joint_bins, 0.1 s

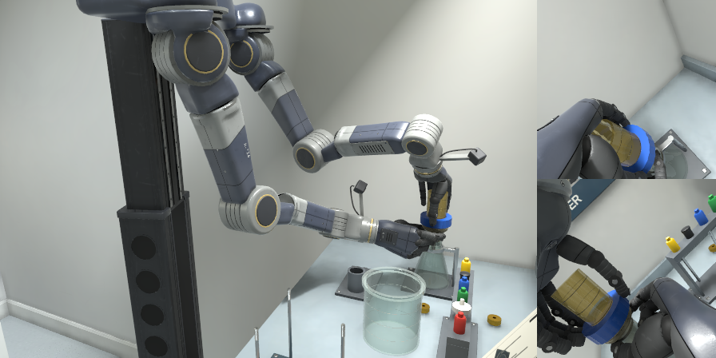R joints -43 21 -18 43 90 60 20, 537 101 142, 82 55 -18, 56 -83 0, 20, tips 15 22 124, 15 71 125, 6 44 66, -10 41 58, -21 40 53. L joints -12 38 -27 66 -22 -105 93, 544 102 187, 0 0 -100, -42 -91 0, 63, tips 15 -9 125, 21 -86 126, 4 -87 125, -12 -81 122, -28 -82 109. Torso joints 750. Base. Camera 337 -882 555, -19 94 -28, 98 19 -4

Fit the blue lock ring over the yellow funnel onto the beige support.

128 128 128 128 128 128 128 14 128 128 128 128 128 128 128 128 127 128 129 127 128 128 128 142 116 121 148 132 149 91 126 128 128 128 128 128 128 128 128 128 128 128 128 128 128 128 128 128 128 128
